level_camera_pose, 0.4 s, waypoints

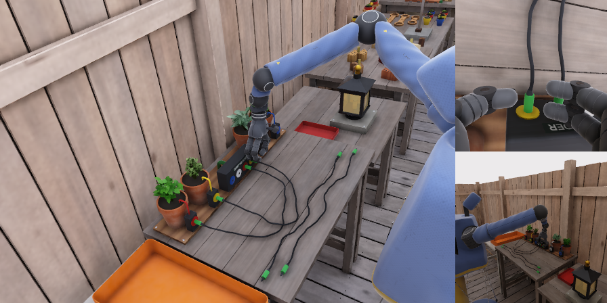R 19 985 1308, -8 98 -18, -51 -19 -84, 33, tips 0 -28 158, 15 27 160, -15 27 160. Base. Camera 1913, -7 58 81, 99 12 0
R505746577492598482449481416033t500500500i500500500m500500500 B500500500

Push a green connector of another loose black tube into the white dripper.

R534742577490599491417487445032i500501500
